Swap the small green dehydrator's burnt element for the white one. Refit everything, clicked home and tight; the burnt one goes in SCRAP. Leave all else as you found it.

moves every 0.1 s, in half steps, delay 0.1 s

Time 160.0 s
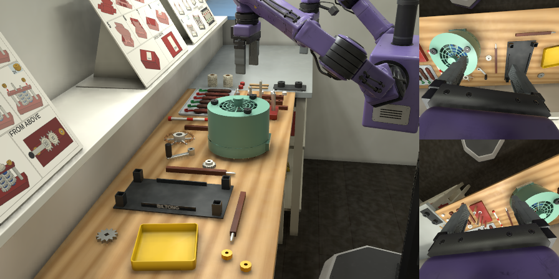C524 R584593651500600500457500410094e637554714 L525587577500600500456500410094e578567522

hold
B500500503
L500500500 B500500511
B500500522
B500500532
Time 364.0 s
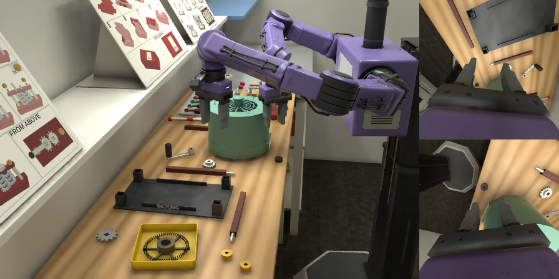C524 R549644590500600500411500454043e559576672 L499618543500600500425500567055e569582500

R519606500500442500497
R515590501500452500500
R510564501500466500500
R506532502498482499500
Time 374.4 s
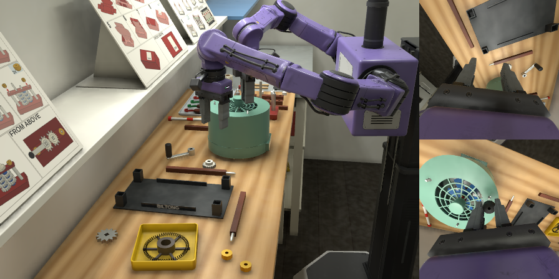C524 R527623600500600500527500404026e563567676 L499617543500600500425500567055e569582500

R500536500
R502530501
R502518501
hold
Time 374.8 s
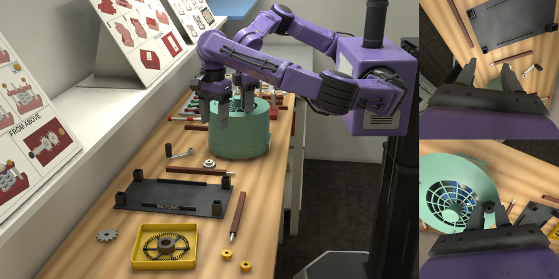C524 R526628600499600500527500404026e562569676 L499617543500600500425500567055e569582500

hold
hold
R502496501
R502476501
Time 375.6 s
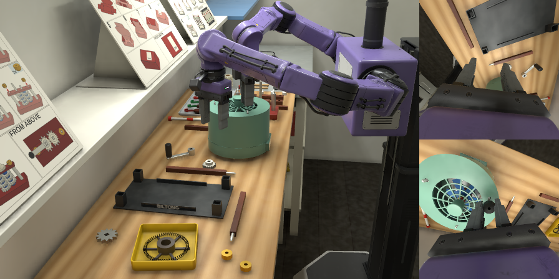C524 R526620600500600500527500404026e564565675 L499618543500600500425500567055e569582500

hold
hold
hold
R502518501
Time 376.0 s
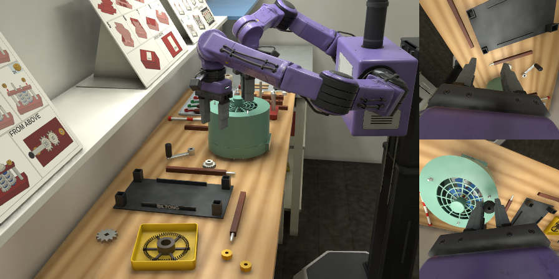C524 R526619600500600500527500404026e564565675 L499618543500600500425500567055e569582500

R502538501
R502546501500502500500
R500542500
R500534500
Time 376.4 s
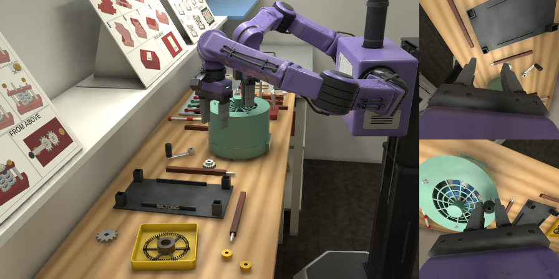C524 R527626600500600500526500403026e562568676 L499618543500600500425500567055e569582500

R500528500
hold
R500508500
R500502500
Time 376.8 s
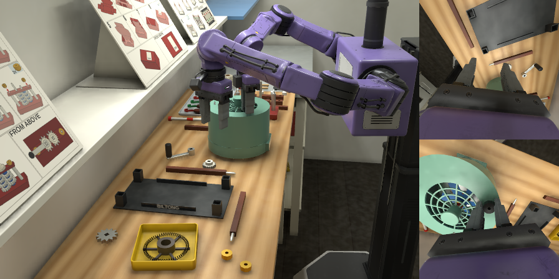C524 R527630600500600500526500403026e561570676 L499617543500600500425500567055e569582500

hold
hold
R500502500500546500500
R498502499500594500500
R498502499498626499500
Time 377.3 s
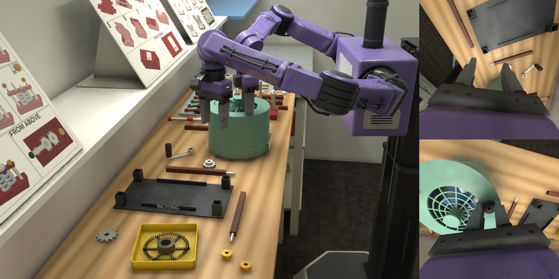C524 R527630600500600500499500400026e561570676 L499618543500600500425500567055e569582500

R498502499498630499500
R498502499500630500500
R498502499500630500500
R498502499500632500500
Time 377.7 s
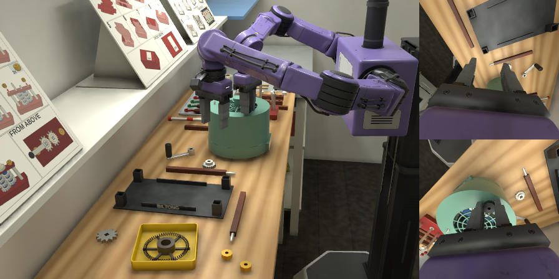C524 R527630600500600500424500436026e561571676 L499617543500600500425500567055e569582500

R498502499500632500500
R498502499500630500500
R498502499499630502500
R498502499499630502500
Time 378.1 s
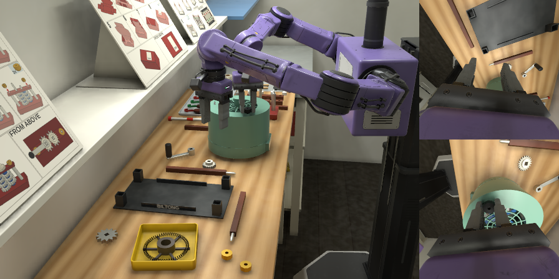C524 R527630600500600500401500517026e560571676 L499617543500600500425500567055e569582500

R498502499500630500500
R498502499500630500500
R498502499500630500500
R498502499500630500500
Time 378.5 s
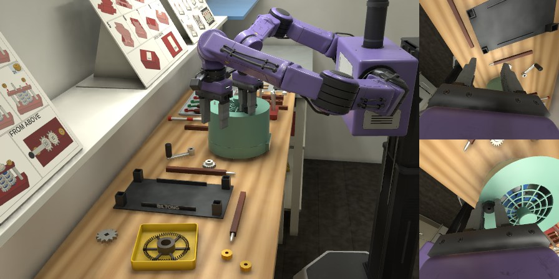C524 R527630600500600500449500586026e560573677 L499617543500600500425500567055e569582500

R499502502500630500500
R499502502500630500500
R500502500500630500500
R500502500500628500500
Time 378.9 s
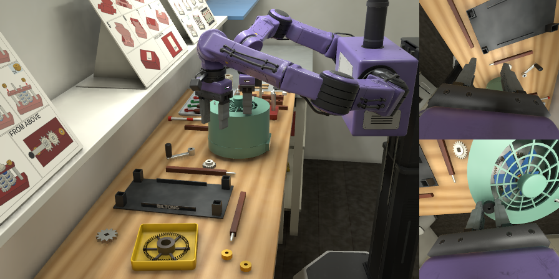C524 R527630600500600500532500595026e559574677 L499618543500600500425500567055e569582500

R500502500500628500500
R500502500500630500500
R500502500500630500500
R500502500500630500500
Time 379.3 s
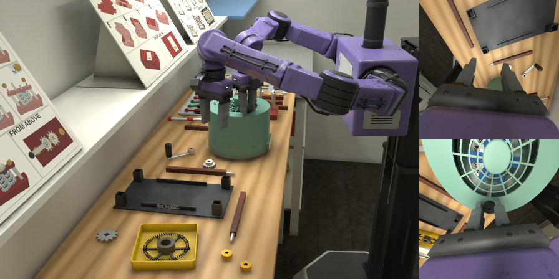C524 R527630600500600500592500538026e559575678 L499618543500600500425500567055e569582500

R500502500500630500500e498504499
R500502500500630500500
R500502500500622500500
R500502500500582500500
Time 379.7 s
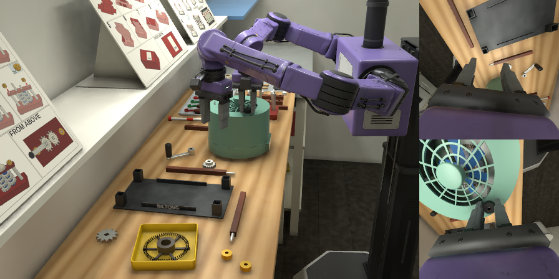C524 R527630600500600500590500456026e559576678 L499617543500600500425500567055e569582500

R500502500500538500500
hold
hold
hold
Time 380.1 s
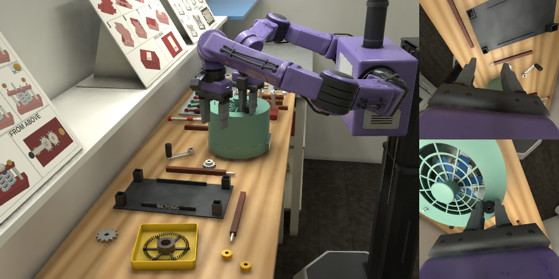C524 R527630600500600500581500441026e558577678 L499618543500600500425500567055e569582500

R500502500500498500513
hold
hold
hold
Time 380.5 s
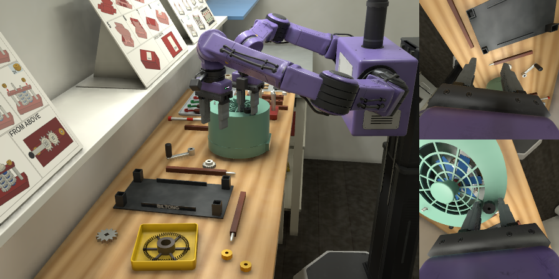C524 R527631600500600500581500442039e558577678 L499618543500600500425500567055e569582500

R500500500500476500500
R498500499500430500500
R498500499500394500500
R500500500500378500500
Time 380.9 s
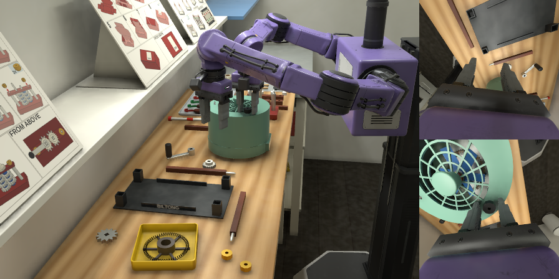C524 R526631600500600500597500476039e559576678 L499618543500600500425500567055e569582500

R500498500500374500500
R502498501500374500500
R500500500500374500500
R500500500500374500500
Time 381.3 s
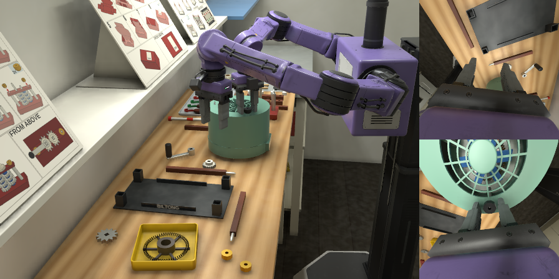C524 R527631600500600500583500556039e559575677 L499618543500600500425500567055e569582500

R500500500500374500500
R500500500500374500500
R502500501500374500500
R500500500500374500500
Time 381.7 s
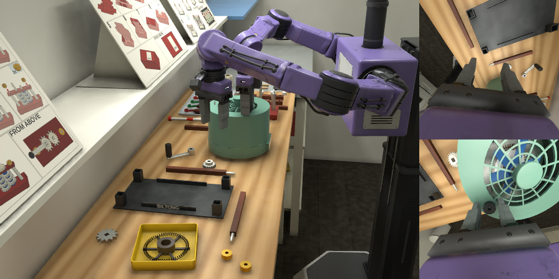C524 R526631600500600500514500599039e560573677 L499618543500600500425500567055e569582500

R500500500499374502500
R500500500499374502500
R502498501500374500500
R500498500500374500500
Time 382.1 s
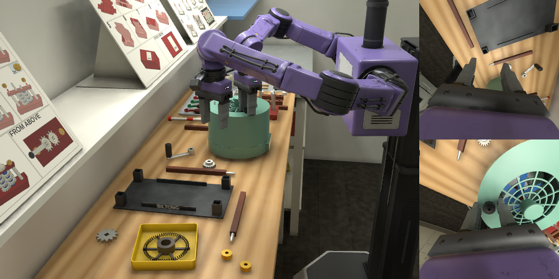C524 R527631600500600500436500576039e560572677 L499618543500600500425500567055e569582500

R500500500500374500500
R500500500500374500500
R500500500500374500500
R500500500500374500500
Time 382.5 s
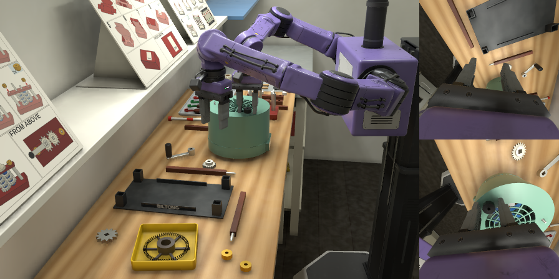C524 R526631600500600500400500503039e561571677 L499618543500600500425500567055e569582500

R502500501500374500500
R502500501500374500500
R499500502500374500500
R499500502500374500500
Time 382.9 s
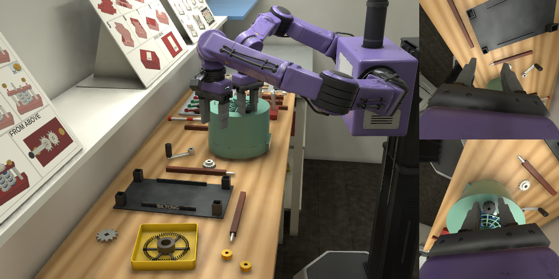C524 R527631600500600500431500428039e561571677 L499618543500600500425500567055e569582500

R500498500500398500500
R500498500500444500500
R500500500500482500461
R500500500
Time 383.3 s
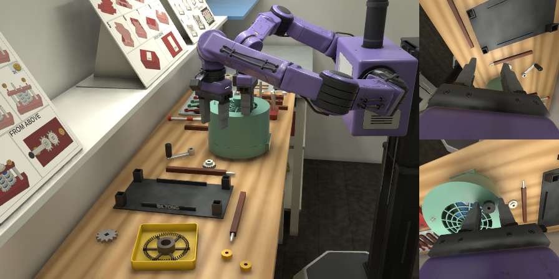C524 R526631600500600500470500405033e561570677 L499618543500600500425500567055e569582500

hold
hold
R500500500500524500500
R500500500500568500500
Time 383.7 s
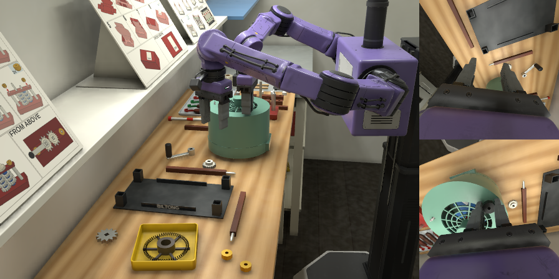C524 R527631600500600500466500406025e561570677 L499618543500600500425500567055e569582500

R500500500501606498500
R500500500500624500500
R500500500500626500500
R500500500500626500500
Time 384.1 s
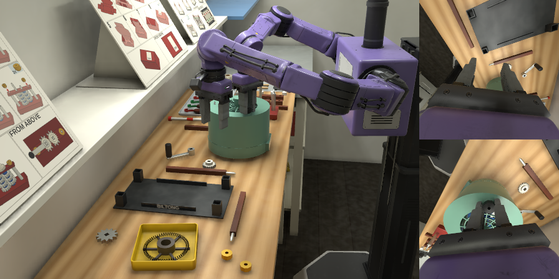C524 R527631600500600500411500455025e561571677 L499618543500600500425500567055e569582500

R500500500500626500500
R498500499500626500500
R498500499500626500500
R498500499500626500500
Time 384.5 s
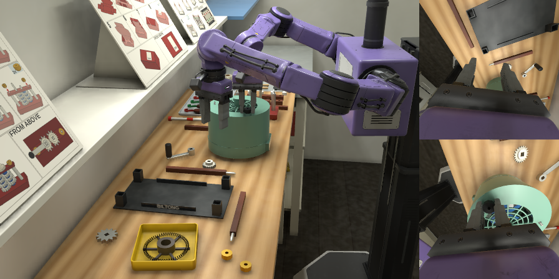C524 R527631600500600500407500536025e560572677 L499617543500600500425500567055e569582500

R498500499500626500500
R498500499500626500500
R498500499500626500500
R498500499500626500500
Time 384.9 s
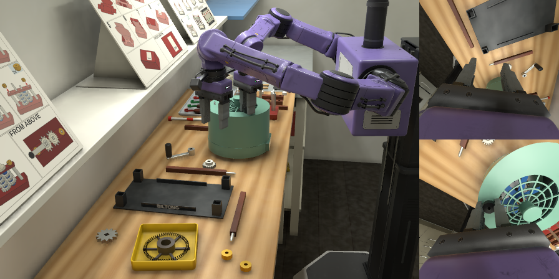C524 R527631600500600500464500593025e560573677 L499617543500600500425500567055e569582500

R498500499500626500500
R498500499500626500500
R498500499500626500500
R498500499500626500500
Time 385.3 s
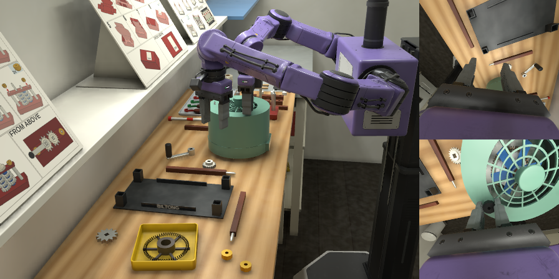C524 R527631600500600500545500589025e559574677 L499617543500600500425500567055e569582500

R497500501500626500500
R497500501500626500500
R497500501500626500500
R497500501500626500500
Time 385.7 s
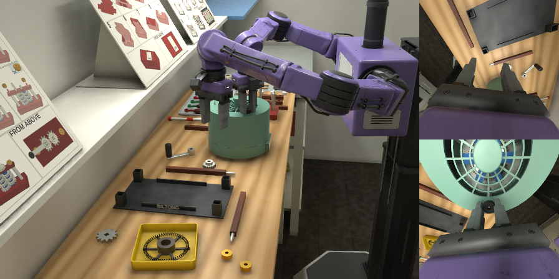C524 R527631600500600500596500526025e559576678 L499618543500600500425500567055e569582500

R499500502500626500500e500500500
R499500502500626500500
R499500502500602500500
R499500502500558500500
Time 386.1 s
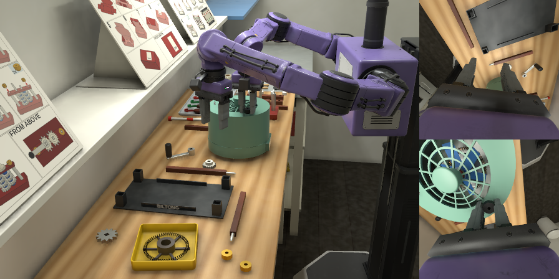C524 R527631600500600500586500450025e559576678 L499618543500600500425500567055e569582500

hold
hold
hold
R500500500500500500514
hold
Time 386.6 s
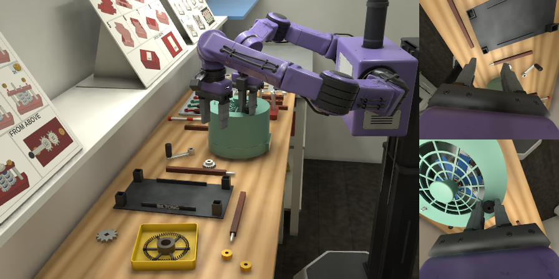C524 R527631600500600500582500442025e558577678 L499618543500600500425500567055e569582500

hold
hold
R500500500500474500500
R500500500500430500500
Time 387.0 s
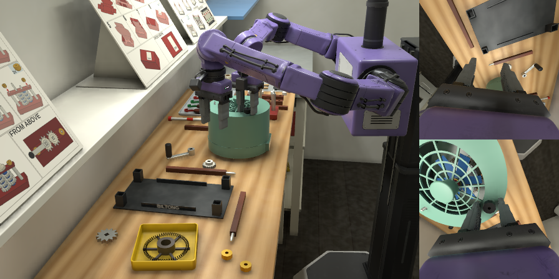C524 R526631600500600500582500443039e559576678 L499618543500600500425500567055e569582500

R500500500500394500500
R502498501500378500500
R502498501500374500500
R500500500500374500500
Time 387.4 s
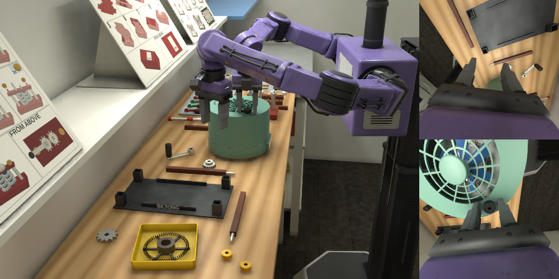C524 R527631600500600500600500507039e559575677 L499618543500600500425500567055e569582500

R500500500500374500500
R500500500500374500500
R500500500500374500500
R500500500500374500500
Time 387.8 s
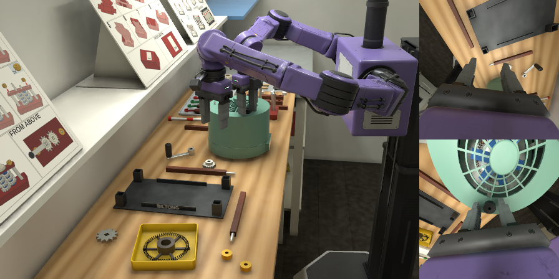C524 R526631600500600500561500579039e560573677 L499618543500600500425500567055e569582500

R500500500500374500500
R500500500500374500500
R502500501500374500500
R502498501498374499500
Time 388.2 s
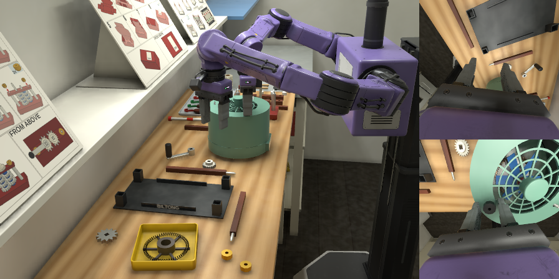C524 R526631600500600500482500598039e560572676 L499618543500600500425500567055e569582500

R499498502498374499500
R499500502500374500500
R500500500499374502500
R501500498500374500500
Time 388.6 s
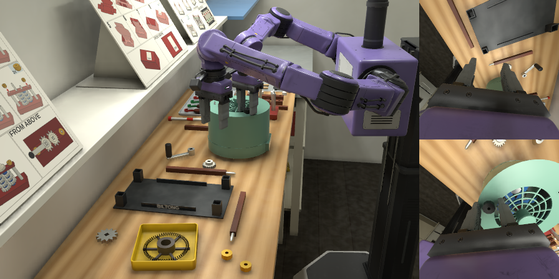C524 R526631600500600500415500552039e561571677 L499618543500600500425500567055e569582500

R500500500500374500500
R500500500500374500500
R500500500500374500500
R500498500500374500500
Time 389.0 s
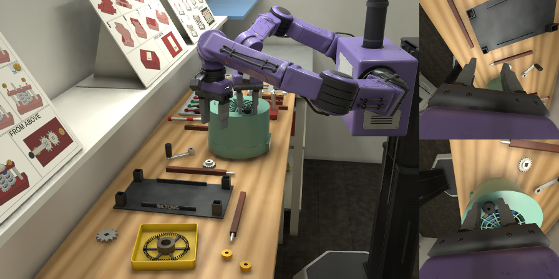C524 R527631600500600500404500472039e561571676 L499618543500600500425500567055e569582500

R500500500500374500500
R500500500500374500500
R499500502500398500500
R501498503500444500500
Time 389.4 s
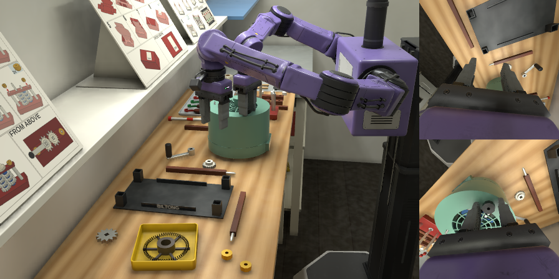C524 R526631600500600500456500410039e561570676 L499618543500600500425500567055e569582500

R502500501500482500461
hold
R500500500
hold
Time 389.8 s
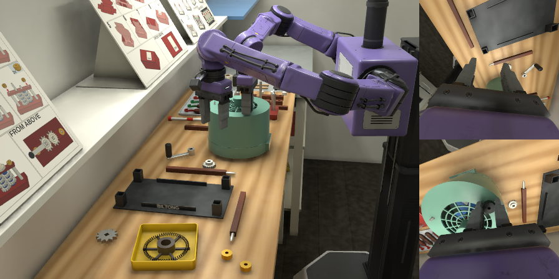C524 R527631600500600500470500405026e561570677 L499618543500600500425500567055e569582500

R500500500501524498500
R500500500501568498500
R500500500500606500500
R500500500500624500500
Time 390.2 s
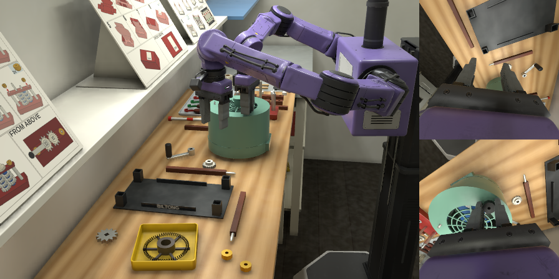C524 R527631600500600500437500422026e561571677 L499618543500600500425500567055e569582500

R500500500500626500500
R500500500500626500500
R501500498500626500500
R499500497500626500500
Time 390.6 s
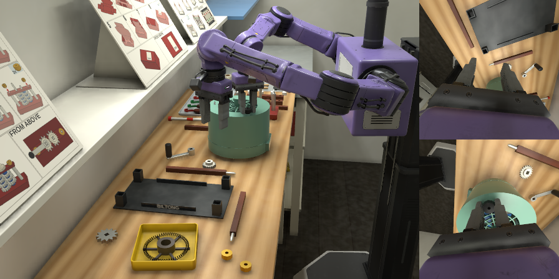C524 R527631600500600500400500495026e561571677 L499618543500600500425500567055e569582500

R499500497500626500500
R498500499500626500500
R498500499500626500500
R498500499500626500500
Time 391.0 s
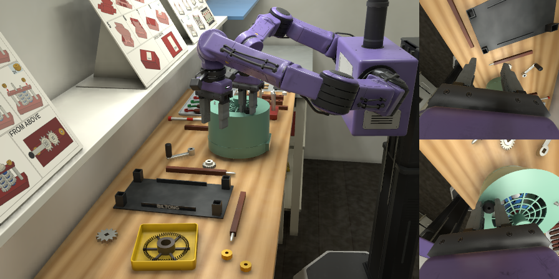C524 R527631600500600500429500571026e560572677 L499617543500600500425500567055e569582500

R498500499500626500500
R498500499500626500500
R498500499500626500500
R498500499500626500500
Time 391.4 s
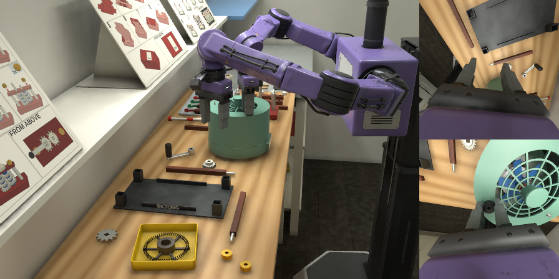C524 R527631600500600500505500600026e560573677 L499617543500600500425500567055e569582500

R498500499500626500500
R498500499500626500500
R497500501500626500500
R497500501500626500500
